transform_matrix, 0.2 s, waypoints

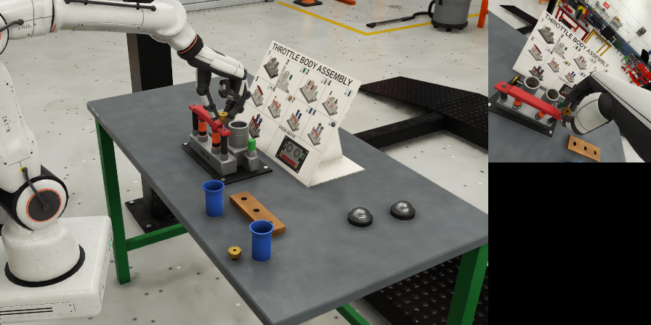R 478 287 190, 2 1 -100, 94 34 2, 19, tips 21 46 176, 34 86 178, 9 87 178, -14 60 80, -31 60 72. Base. Camera 401 -1045 764, 9 87 -48, 99 -10 0
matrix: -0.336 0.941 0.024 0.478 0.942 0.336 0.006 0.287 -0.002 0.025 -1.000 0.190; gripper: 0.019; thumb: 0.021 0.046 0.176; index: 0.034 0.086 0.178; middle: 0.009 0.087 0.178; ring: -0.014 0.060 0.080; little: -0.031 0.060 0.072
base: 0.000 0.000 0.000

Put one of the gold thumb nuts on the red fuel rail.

matrix: -0.336 0.941 0.032 0.478 0.942 0.336 0.015 0.287 0.003 0.035 -0.999 0.189; gripper: 0.004; thumb: 0.022 0.056 0.174; index: 0.033 0.080 0.176; middle: 0.009 0.083 0.177; ring: -0.015 0.061 0.080
